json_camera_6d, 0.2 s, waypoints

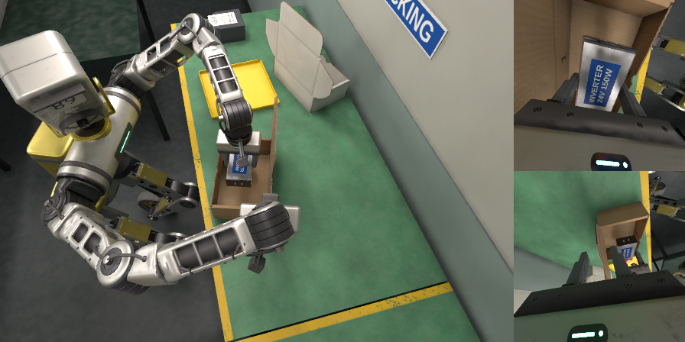R 27 92 689, 3 4 100, -100 -5 3, 40. L -47 -26 895, -1 50 87, -100 -6 3, 70. Base. Camera 881, 1 -50 -86
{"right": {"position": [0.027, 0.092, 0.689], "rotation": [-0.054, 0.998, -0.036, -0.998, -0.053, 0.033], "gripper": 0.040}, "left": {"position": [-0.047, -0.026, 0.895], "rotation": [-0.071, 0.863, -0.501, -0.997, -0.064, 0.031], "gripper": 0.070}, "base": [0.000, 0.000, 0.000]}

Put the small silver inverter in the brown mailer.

{"right": {"position": [0.027, 0.091, 0.689], "rotation": [-0.054, 0.998, -0.036, -0.998, -0.053, 0.033], "gripper": 0.040}, "left": {"position": [-0.045, 0.022, 0.961], "rotation": [-0.066, 0.863, -0.500, -0.998, -0.060, 0.029], "gripper": 0.064}, "base": [0.000, 0.000, 0.000]}
